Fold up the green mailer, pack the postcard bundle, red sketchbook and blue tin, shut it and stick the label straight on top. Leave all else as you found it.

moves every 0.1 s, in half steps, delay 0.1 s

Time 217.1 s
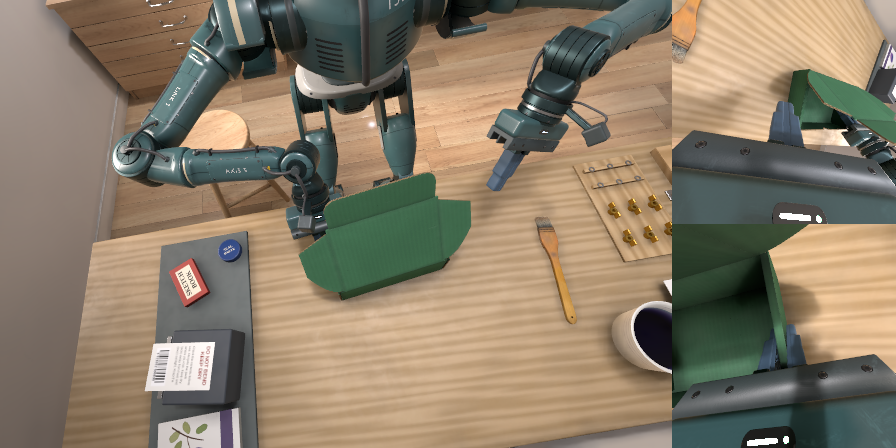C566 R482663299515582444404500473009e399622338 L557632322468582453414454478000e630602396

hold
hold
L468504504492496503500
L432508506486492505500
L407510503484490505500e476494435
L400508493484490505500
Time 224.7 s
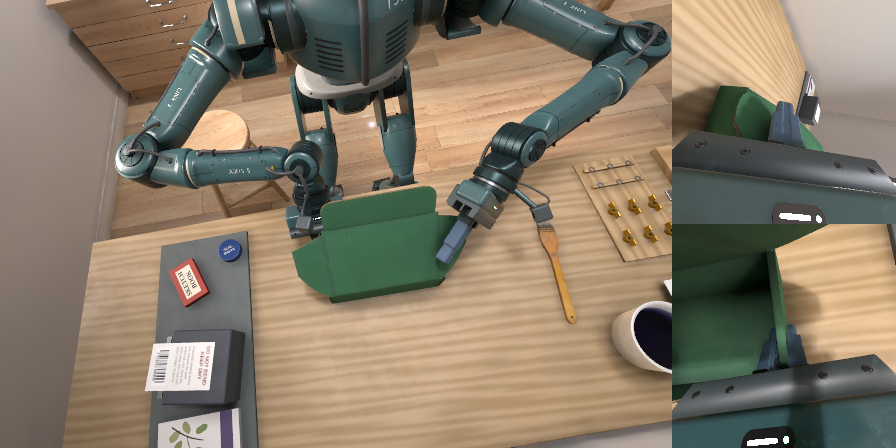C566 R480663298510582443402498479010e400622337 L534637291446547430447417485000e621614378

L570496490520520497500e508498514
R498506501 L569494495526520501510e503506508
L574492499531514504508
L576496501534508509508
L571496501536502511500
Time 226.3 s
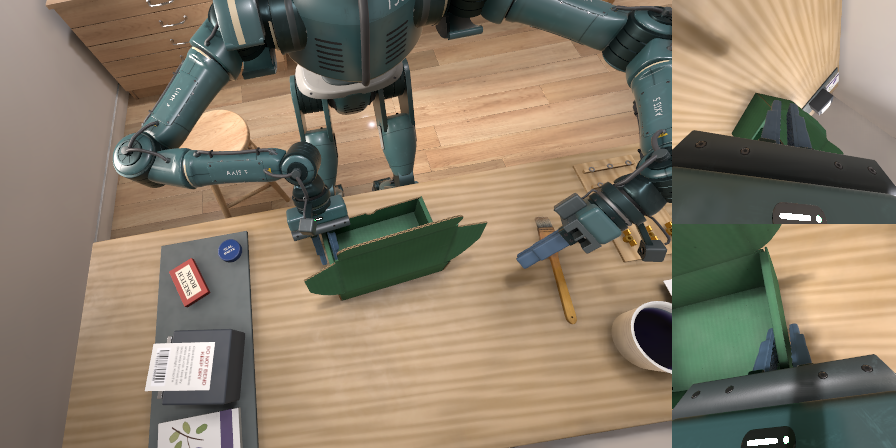C566 R482663298514584447404500473017e400621337 L563636289432565466457427448010e622610379

R513498460529502508500 L496502501528482514500
R513498460529502508500 L496502501528482514500
R512498463528502507483 L496502501528482511500
R508500477518500504500 L497502500528480511500
R501504492 L497500500528480514503
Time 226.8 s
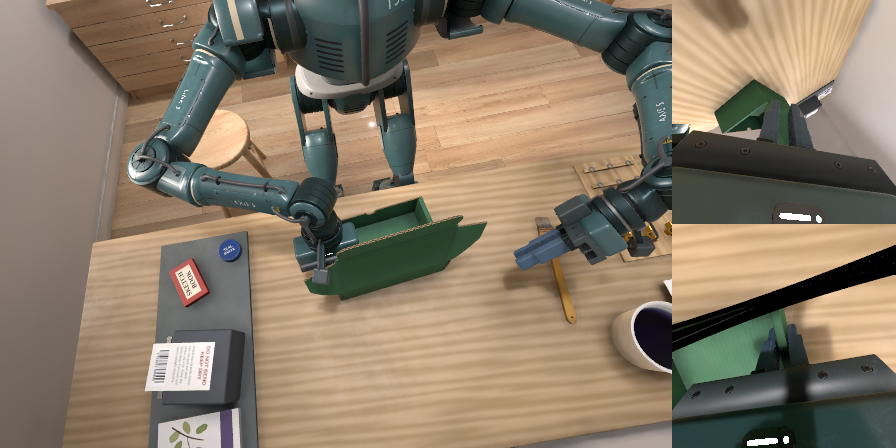C566 R486663288507595471403500475010e411618330 L563636289429564472476440424013e621610377

L496500501528482514500
L496502501530482513503e498492497
L494502499527480512500
L496502498527480512500
L497500500528482514500
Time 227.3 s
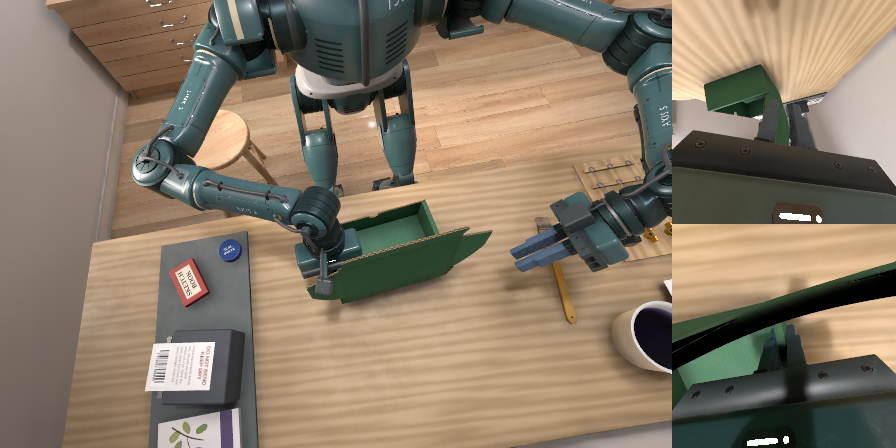C566 R486663287507596473403500474009e413618329 L562636289426562475497460408017e620609376

L496500501528482514500
L496502501530482513503
L496502498530482513500
L496500498527480512500
L497500500526482511500
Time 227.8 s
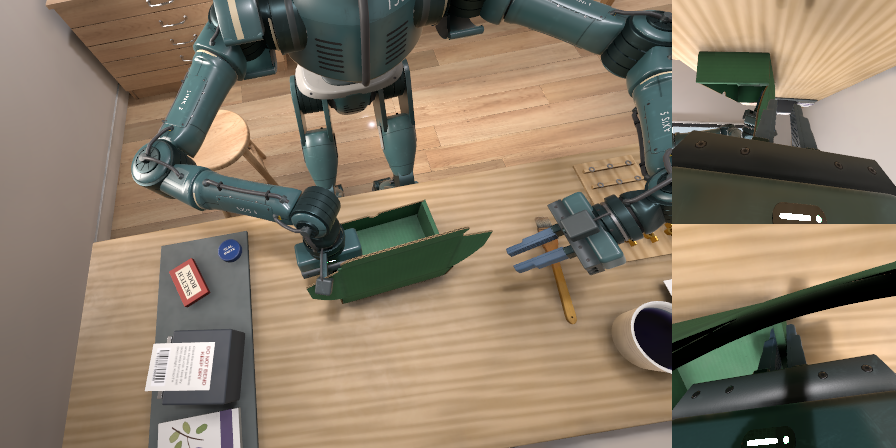C566 R486663287507596473403500474009e413618329 L560637289422559479517487402020e619609374

L498502501518490507500
hold
hold
hold
L474504495498498501500
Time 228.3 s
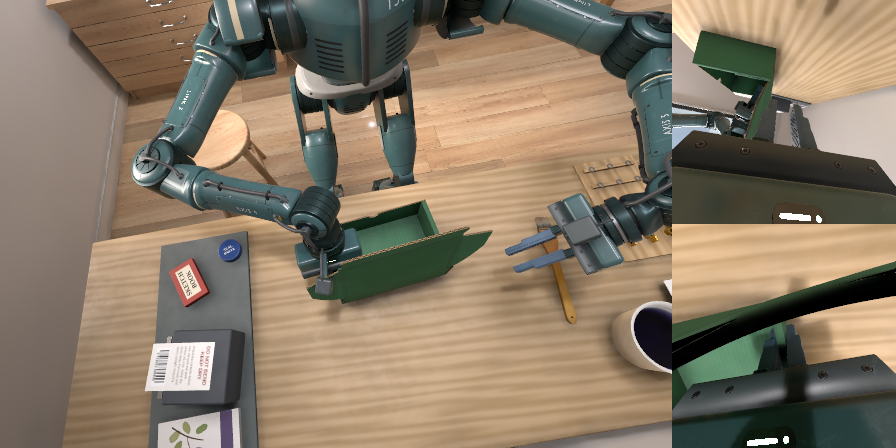C566 R486663287507596473403500474009e413618329 L560637289421558480525500403020e619609374

L447508490
L432510489
L434510495
L457506520e505492506
L481502544500498500508
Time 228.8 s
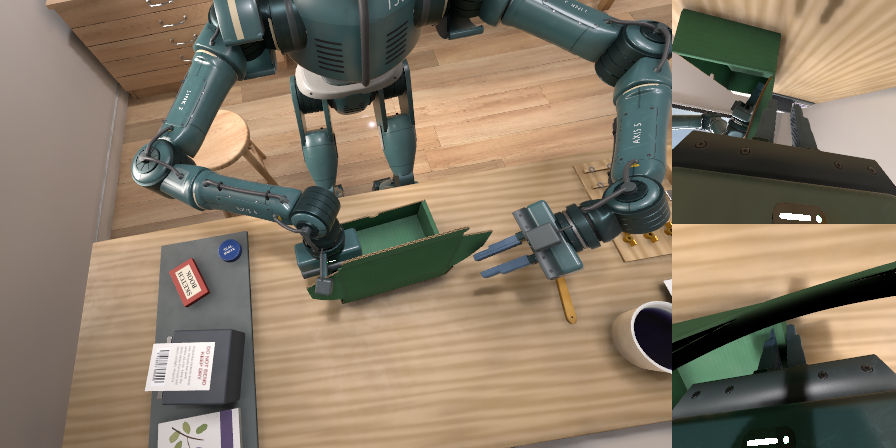C566 R486663287507596473403500474009e413618329 L546639288421557479526500403020e616610370

L487498545
L474500529502500499519
L455500514
L439500506501502502514
L434500495
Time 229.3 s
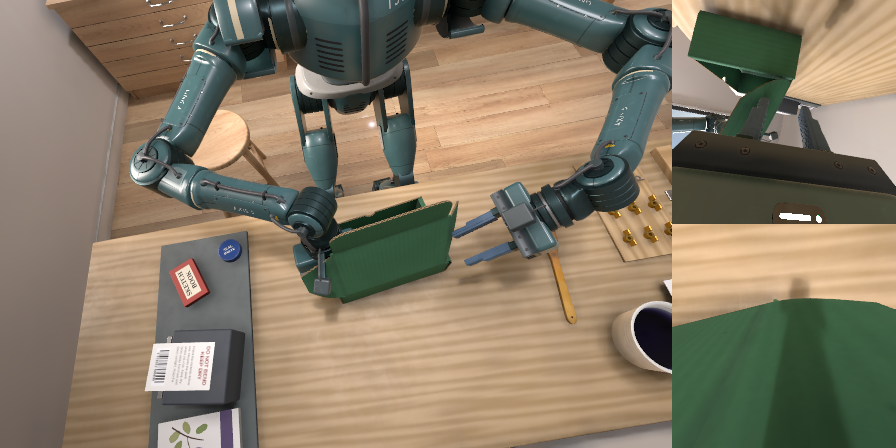C566 R486663287509596473404502473009e411618330 L539639296422558478527500404046e619608375

L438500487500500500488
L452500479500500500500
R501506502 L468500477500500500475
L487500482
L499500488
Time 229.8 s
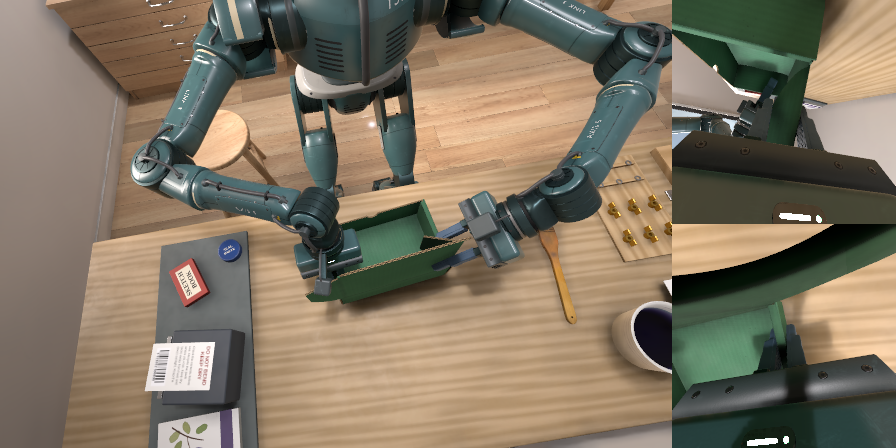C566 R486663287507596473403500475009e412618329 L527639292421558479526500404026e613608367

hold
hold
hold
L500502500500500500490
L500502500500500500490
L500500500500500500490
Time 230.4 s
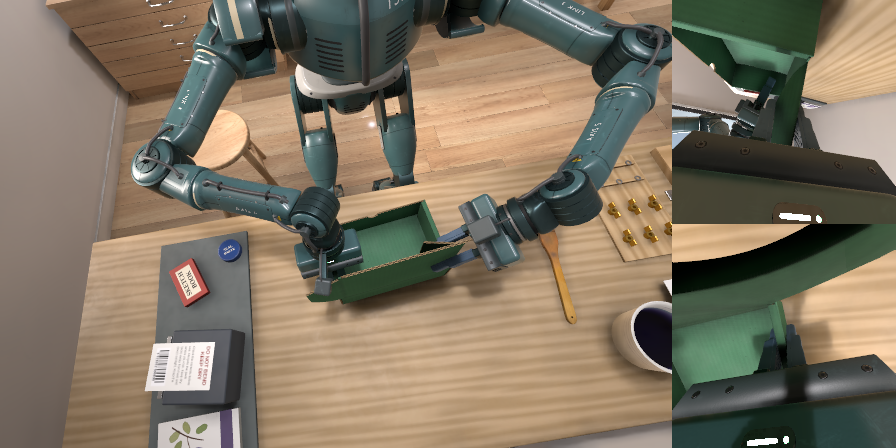C566 R486663287507596473403500475009e412618329 L528639291421558479526500403021e612608366

L500500500501500502493
L500500500501500502494
hold
hold
hold
hold
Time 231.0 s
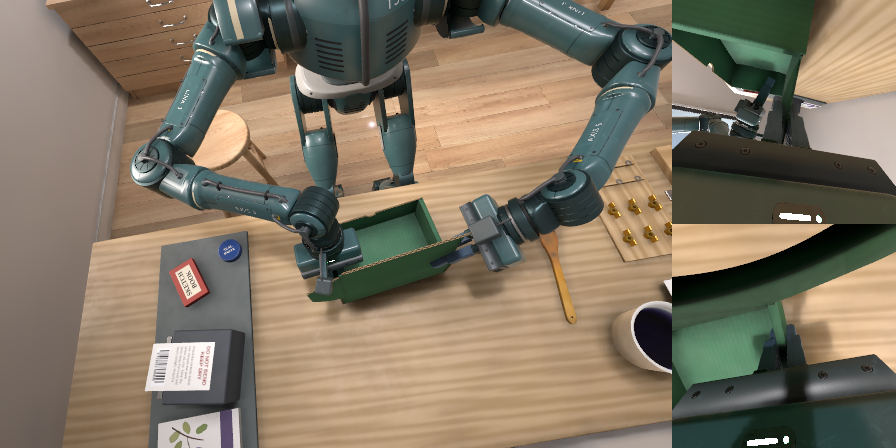C566 R486663287508596473404500473009e412618329 L528639291421557478526499403007e612608366

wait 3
R500502500501504502511
R500494503502504499500
R494464515505502494500
R485432526509500488500
R476422525507492482500
R468432517504482479504
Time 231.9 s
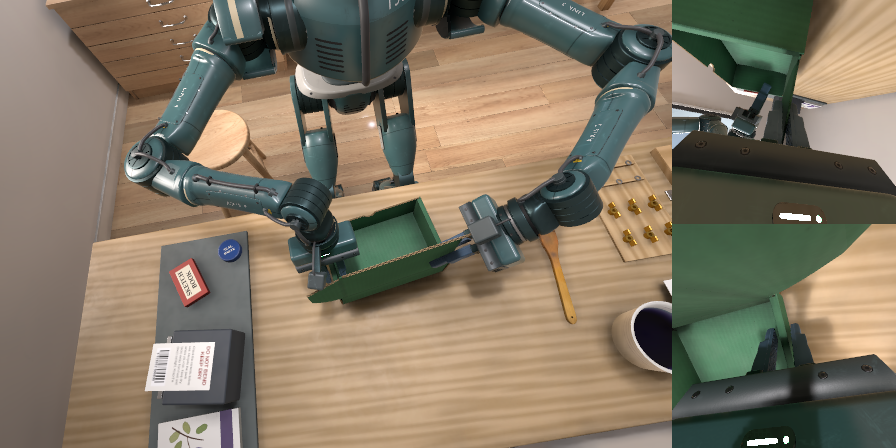C566 R484656290512596476404505474020e409616330 L528639291421557479526500403007e612609366

R461454505502474479500
R458474494499470478500
R458484487499466478500
R459486486497466480503
R464486482493468480500
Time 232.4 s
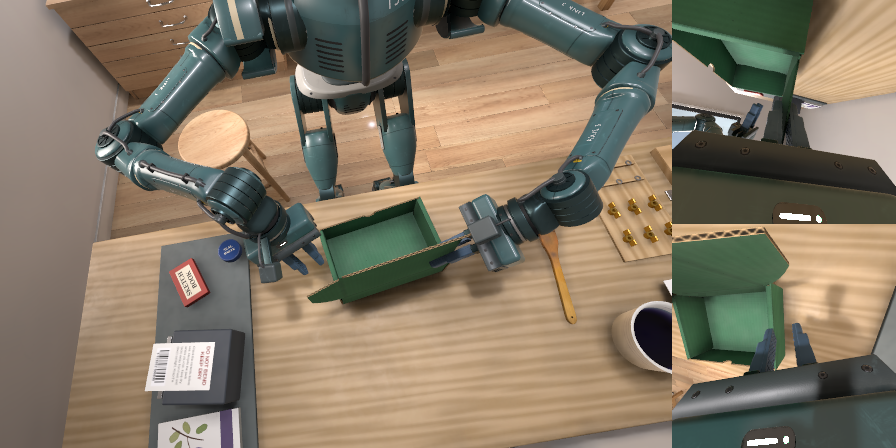C566 R474644291535592483415523452024e395615339 L528639291421557479526500403007e612609366

R470486480491468482500e476498521
R476486475491466482500
R481488474488466481500
R487490472487466482500
R488490471485468484500
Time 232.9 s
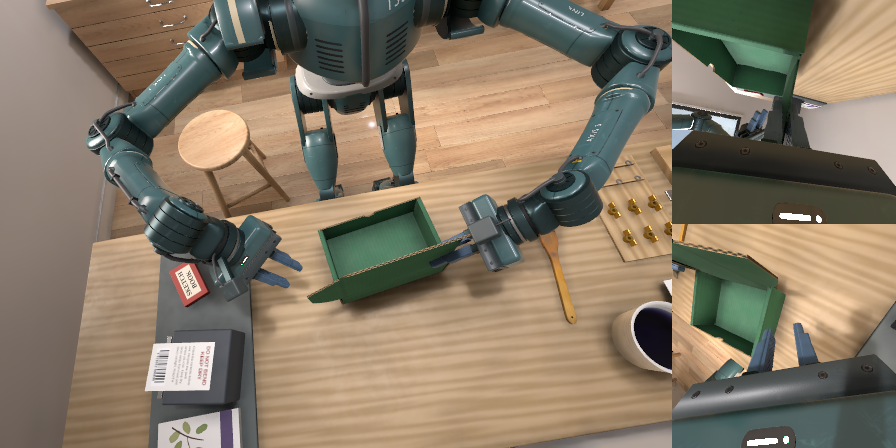C566 R467641285555583490439532428027e389616344 L528639291421557479526500403007e612609366

R494490469485468484500
R496492468484468485500
R498492467482468483500
R499492468482468483500
R504494469484468485500
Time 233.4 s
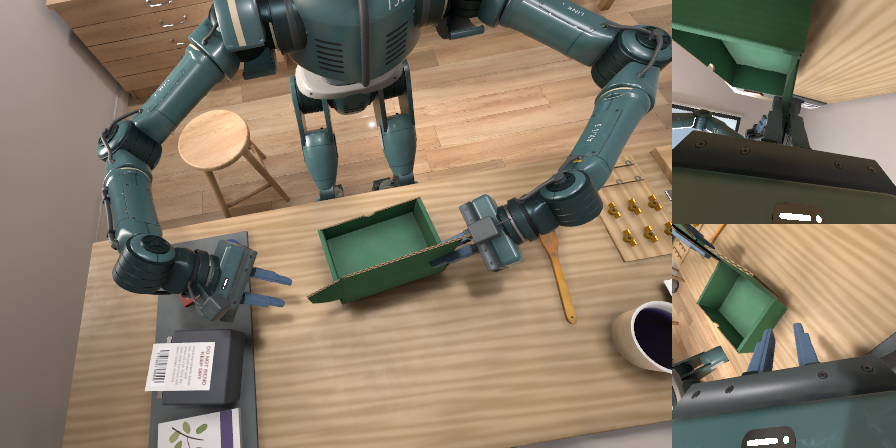C566 R465638277568573498468528409027e393619341 L528639291421557479526500403007e612609366

R508496471482468486500
R513496470481468484500
R516498471482468483500
R522500473484468485500
R525502474484468485500
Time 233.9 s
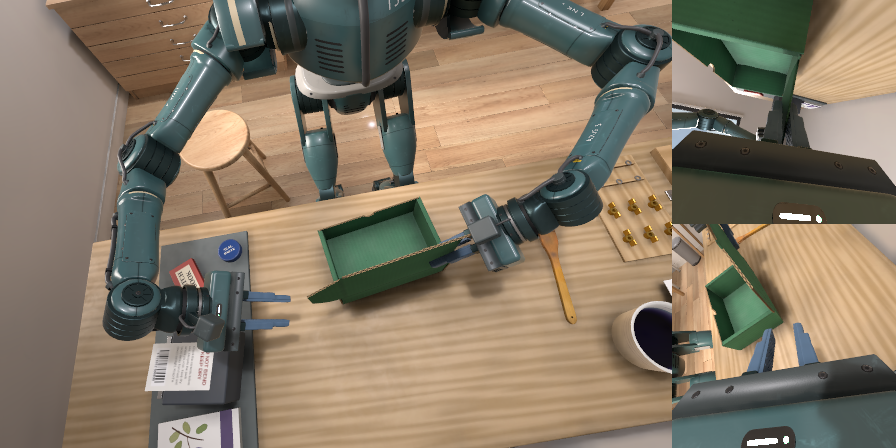C566 R467637269578562509500515401027e404620334 L528639291421557479526500403007e612609366

R525502474482468486500
R524502475484472485500
R516502485488482491500
hold
hold
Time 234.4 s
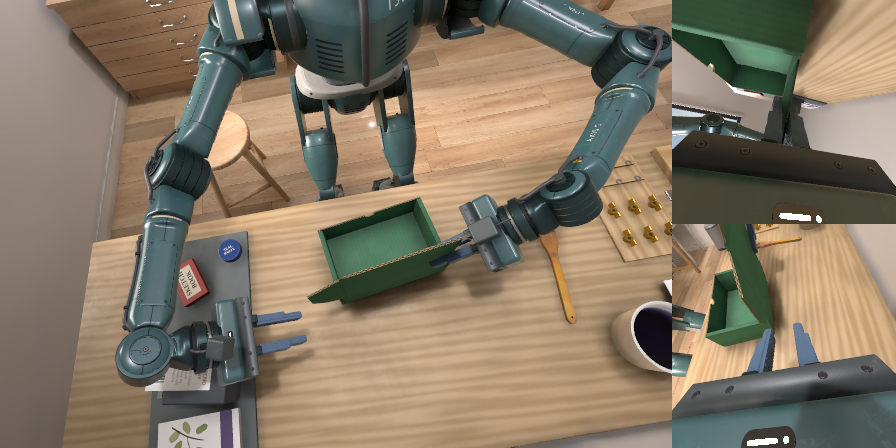C566 R473638263581554522526500403027e421616326 L528639291421557479526500403007e612609366

hold
hold
hold
R522502506500498500500
R545504513500496500500
R560504517500494500500
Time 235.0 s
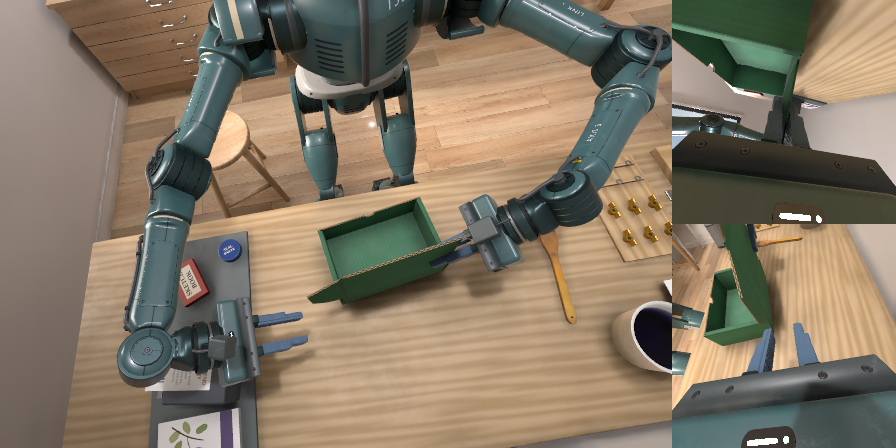C566 R475638264581555522527500404027e422616326 L528639291421557479526500403007e612609366

R556504521502494499500e510510500
R527502532e475520514
R491502544500500500507e441528525
R483500543
R498500537500500500515
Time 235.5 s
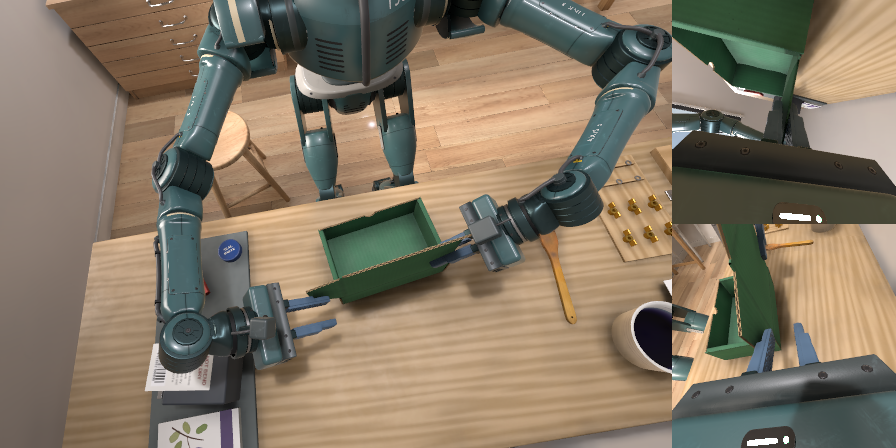C566 R484639271580555525530500405032e418622328 L528639291421557479526500403007e612609366

R518500534
R534500535502498499516
R547500532
R553500527
R552498519500500500495
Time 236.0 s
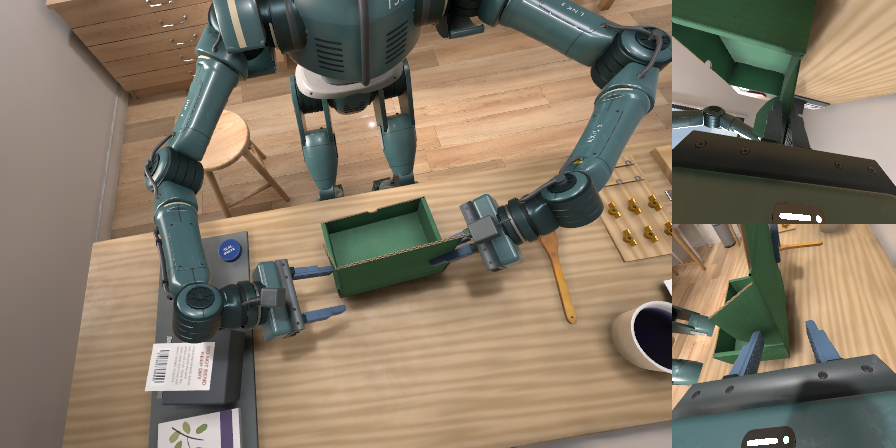C566 R488639280580554525530500405058e412626331 L528639292421557480524500403007e612609366

R544500509500500500482
R531500502
R523500498500500500482
R512500496
R504500495
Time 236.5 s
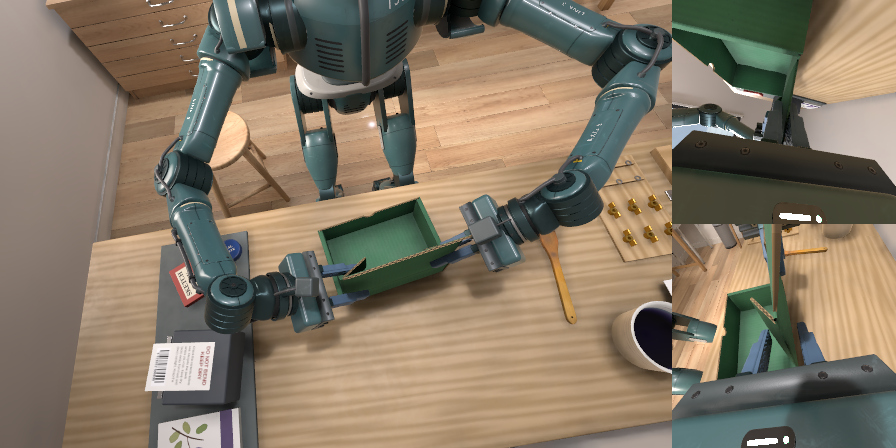C566 R498638282580555526530500405031e416627330 L528639291421557479526500404007e612608366

hold
R499500498
R499500498500500500472
hold
hold
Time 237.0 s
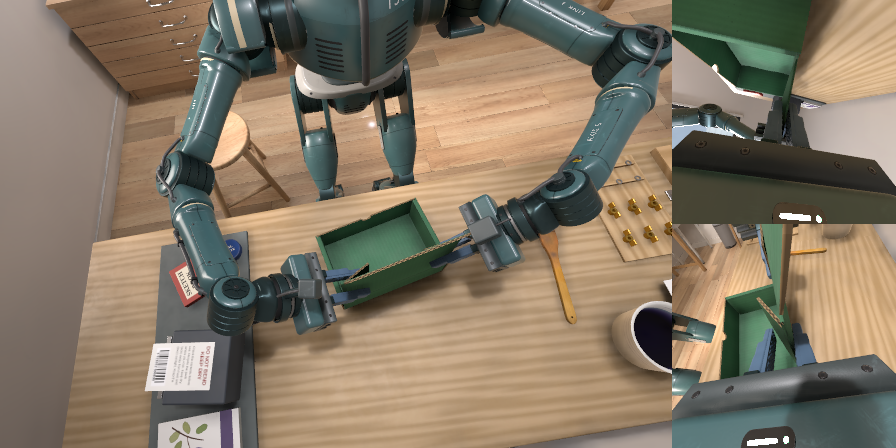C566 R499639281580555526530500405019e417627330 L528639291421557478526500404007e612608366

hold
L498500501500500500500
L498500501
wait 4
R497500502500504500510 L499500506500500500507
R493500508500504500522 L500500513500500500520
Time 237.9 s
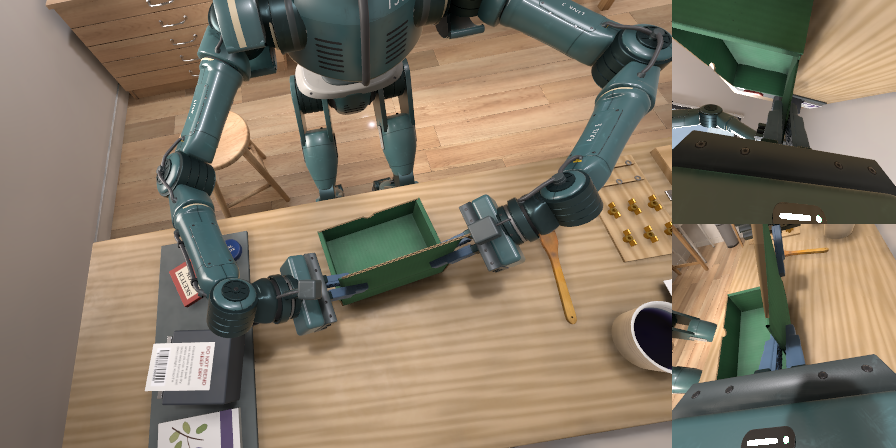C566 R498639282579555527532500405007e418627329 L528639291421557479526500403007e612609366

R490500510e478498507 L501500514
R487500510500502500521 L505500514500500500518
R477498502 L514500515
R464498495500500500505 L525498516
R449496486 L543496517
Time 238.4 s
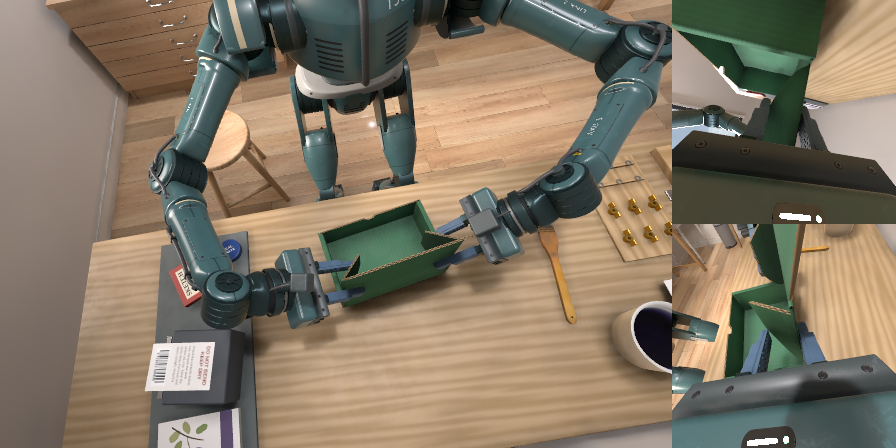C566 R495638283580555525530500405037e413627331 L529639295421557479526500403037e615609369

R442496479498500501506 L554496519
R440498470496502511500 L556496521496504495500
R445500464491506522508 L551496524490512490497e522488533
R455504461487508530500 L541494524484518485500
R465506464485508534508 L528494521480522480500
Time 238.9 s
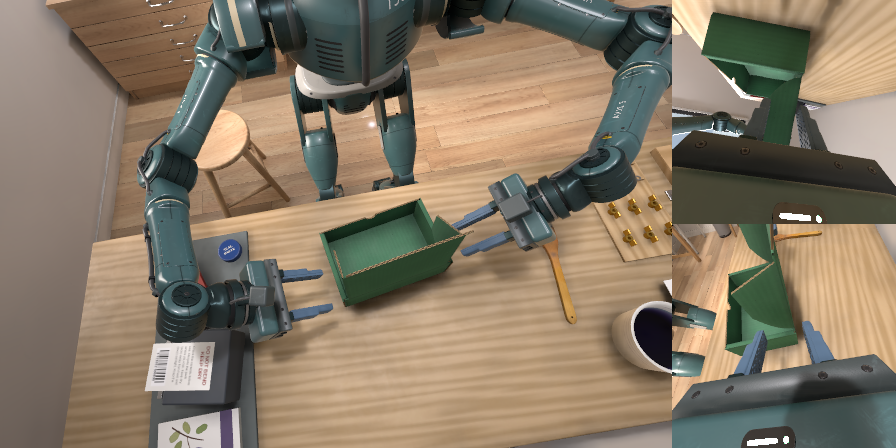C566 R481638277576561522528499404053e410623331 L541638300422559479522495403037e621608377

R472506463485508536500 L519494518479522478497
R474504462485508536507 L514496519479522478493
R474504462485508536500 L513496520477524480500
R472504463482510536508 L512496519477524480496
R472502463482510536500 L513496518479524478500
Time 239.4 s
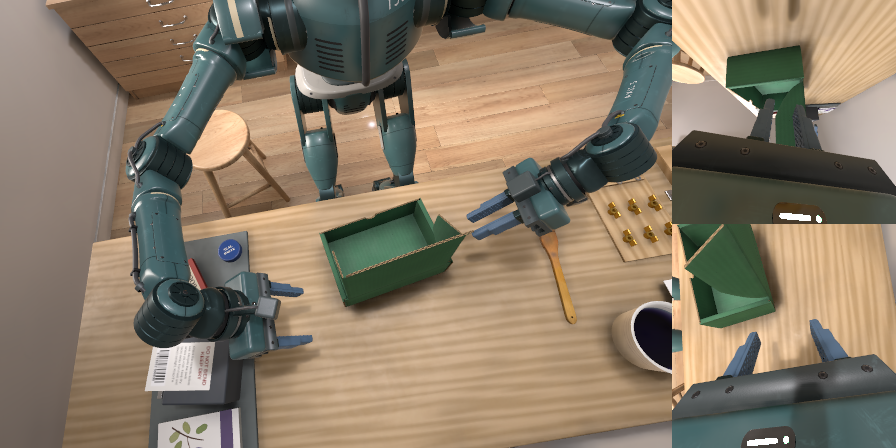C566 R473639267554584508523495403068e413614328 L547636306430569481500474403027e623605381

R472500463483508538507e518466491 L513494518479524478496
R472500463485508536500e522464489 L513494518479522478500
R471500462485508536508 L513494518479522478496
R469500463485510536500 L513496518479524478500
R472498463482510536507 L512494516478524481497
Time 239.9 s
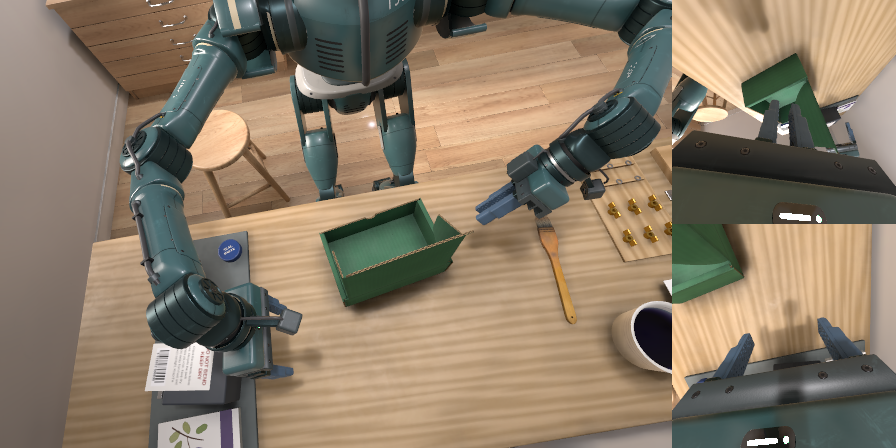C566 R465639258523597491518487402091e418605326 L551635310441578480473458413015e624602383

R471500464482508536500 L513494518478522481500
R469498463485508536508 L513494518479522478497
R472496463485508536500 L514494515479524478500
R474494465485508534500 L514494515479524478500
R483498478490506523500 L512494516477522480500
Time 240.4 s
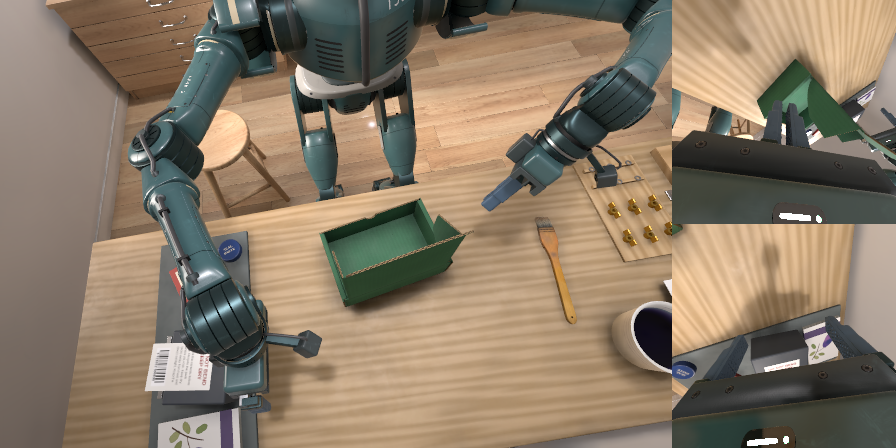C566 R457639248489597477516479404106e425600324 L554634315452584475448450431007e626600387

L512494516477522480493
L512494516479524478500
L514494515481522482500
L507496510489514488500
L502498503
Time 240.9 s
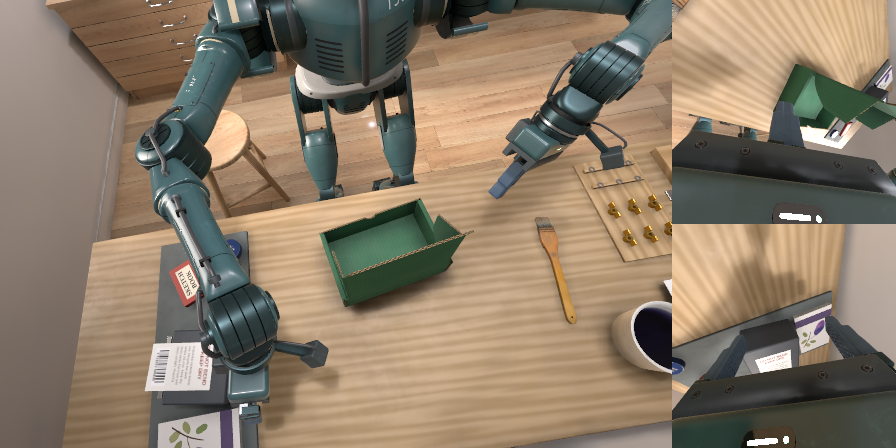C566 R455639245479594473516476404106e428600323 L557632319462586467426450455000e628599392

R500500500 L500498500499500498500
hold
L500500500
R498500501
B500500501
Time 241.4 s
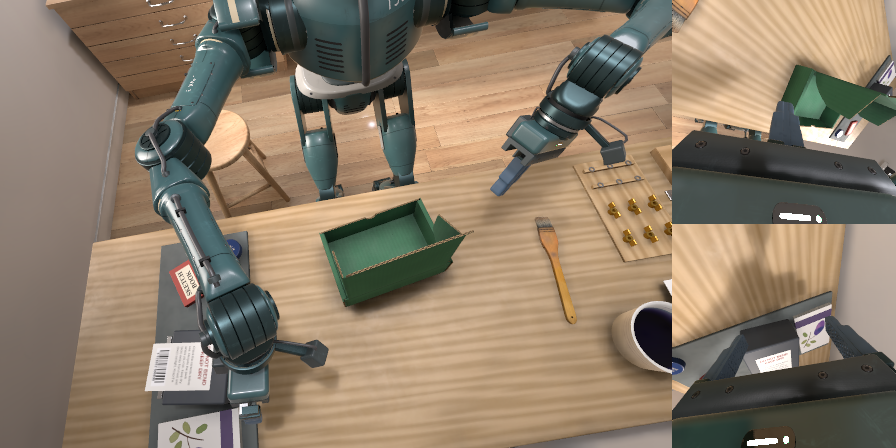C566 R455638245479594473516476404106e428600323 L558632319463586466424451457000e628599392

R496500501 B500500502
R494500502 B500499503
R490500503500502500500 B500499504
R487502502500504500500 B500499506
R485500504500504500500 B499498508
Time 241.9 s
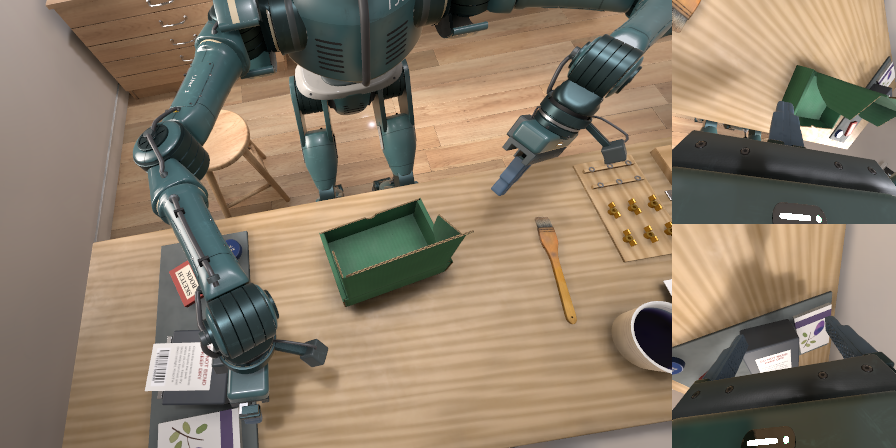C566 R455638245479594473516476404106e427600323 L558632320463586465425451457000e628599393

R484500505 B499498509
R478500507500504500500 B499498510
R476500508500506500500 B500498511
R476500508500506500500 B500497512
R473500508500504500500 B500497514
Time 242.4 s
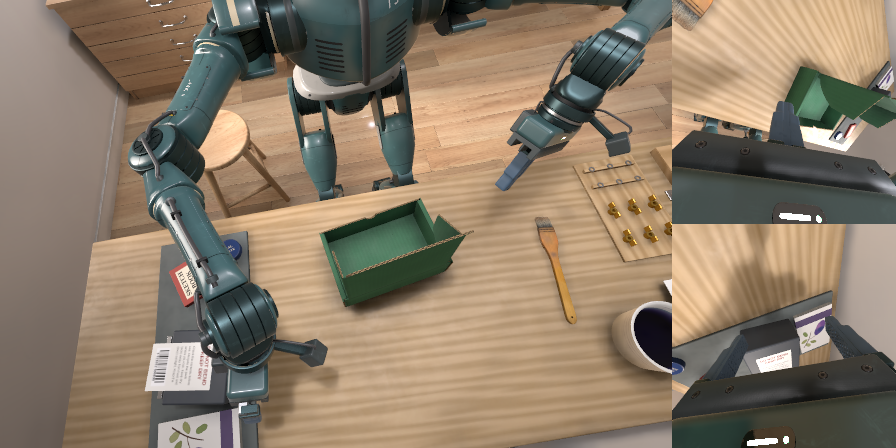C566 R455638245479594473516476404106e425600322 L561632322465586464426451454000e628599398

R470502507500506500500 B499497515
R469500508500506500500e473498508 B499497516
R466500511502506499500e470494507 Le501490504 B499496517
R463500511502508499500 B499496518
R461500512500508500500 B499496519
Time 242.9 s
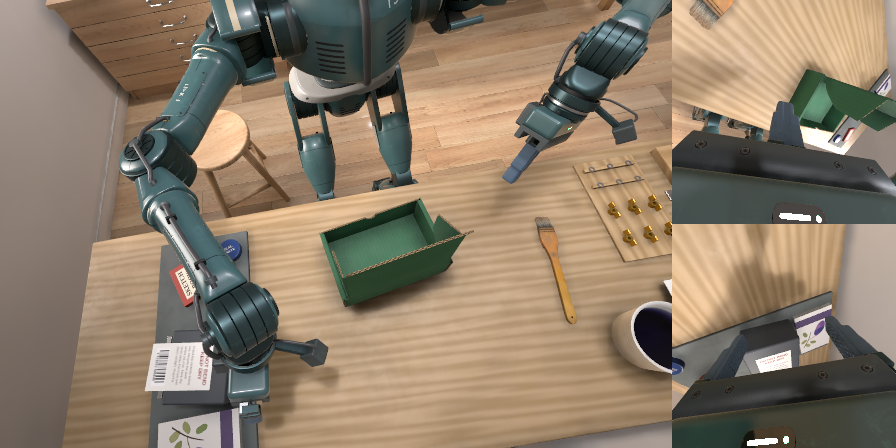C566 R455639245479594473516476404106e422600319 L564632326467586462429451450000e627599405

R461502512500508500500 B499496519
R458500511500508500500 B499495520
R457500513500508500500 B499495522
R455500514500508500500 B499495523
R455500514500510500500 B499495523
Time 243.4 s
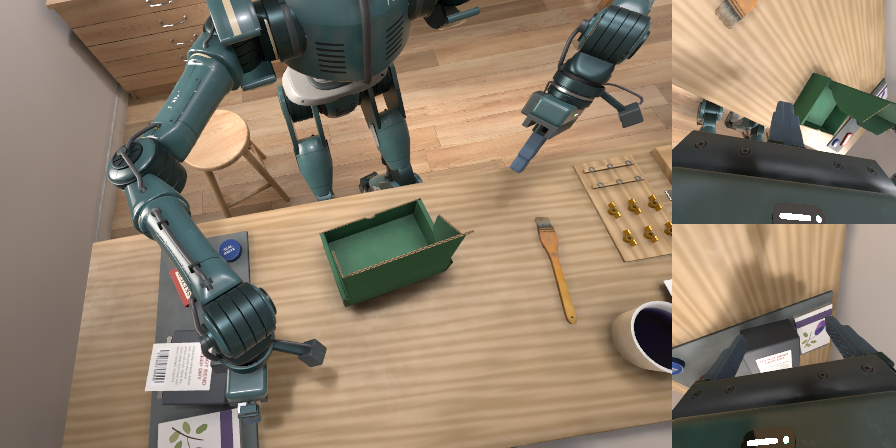C566 R455639245479594473516476404106e418601316 L569632331470586460433451445000e626598415

R454500515500510500500 B499495523
R452500513500510500500 B499495524
R452500513501510502500 B499495524
R451502515501510502500 B499495525
R449502516500510500500 B499495525
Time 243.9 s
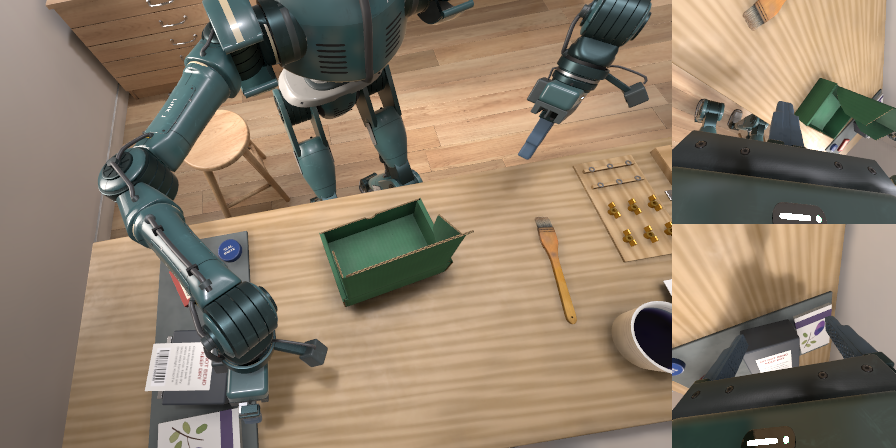C566 R455638245479594473516476404106e415602313 L574632338473586457438451439000e623598427

R449500516502510499500 B499494525
R451498515502510499500 B499494525
R451500515500510500500 B499495526
R449500516500510500500 B499495526
R449500516500510500500 B499495525
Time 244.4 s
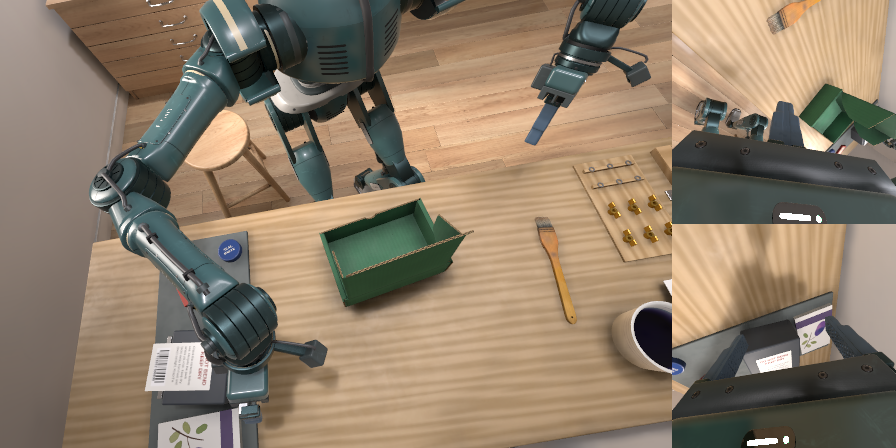C566 R455639245479594473516476404106e412603309 L578632345477586455444451434000e619598439

R448502514500510500500 B499494525
R450502513500510500500 B498494525
R451500515500510500500 B498494525
R451500515500510500500 B499495525
R454500515501510502500e466496518 B499495524
